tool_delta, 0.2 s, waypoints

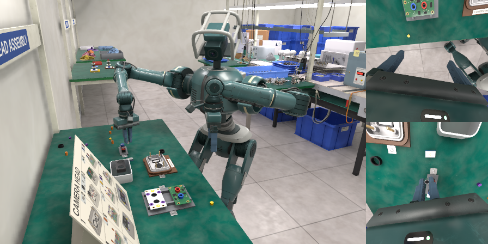R -265 552 1199, 0 100 0, -80 0 -60, 11. L 106 429 918, 1 100 -2, 1 2 100, 110. Base. Camera 1434, 0 36 93, 100 0 0

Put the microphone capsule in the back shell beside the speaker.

R553484494500501500499 L500500500 B500500500
